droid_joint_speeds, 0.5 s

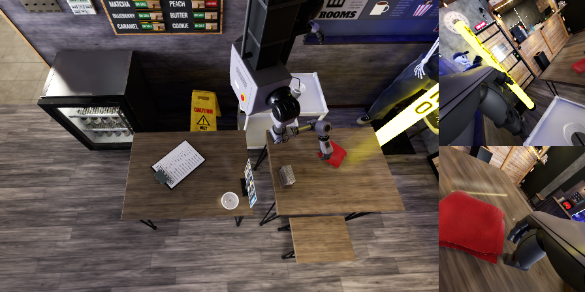R joints 7 -6 75 -46 -82 87, 438 -334 791, -7 -5 -100, 16 -99 4, 30, tips 15 26 123, 23 70 125, 5 72 125, -13 72 122, -33 72 110. L joints 30 36 109 71 -80 -21, 579 301 1165, 26 -27 -93, -66 66 -37, 94, tips 15 8 124, 25 -101 125, 5 -102 126, -16 -101 122, -39 -98 105. Torso joints 530. Base. Camera -472 -681 2200, 17 41 -90, 93 -36 2

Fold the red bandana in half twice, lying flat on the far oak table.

[0.02, 0.00, -0.12, -0.01, 0.07, 0.08, 0.65, 0.000, -0.001, 0.000, -0.001, 0.000, -0.001, 0.000, 0.000, 0.000, 0.000, 0.000, 0.000, 0.000, 0.000, 0.000, 0.00, 0.00, 0.00, 0.00, 0.00, 0.00, 0.02, 0.000, 0.000, 0.000, 0.000, 0.000, 0.000, 0.000, 0.000, 0.000, 0.000, 0.000, 0.000, 0.000, 0.000, 0.000, 0.000, 0.000, 0.000, 0.000]
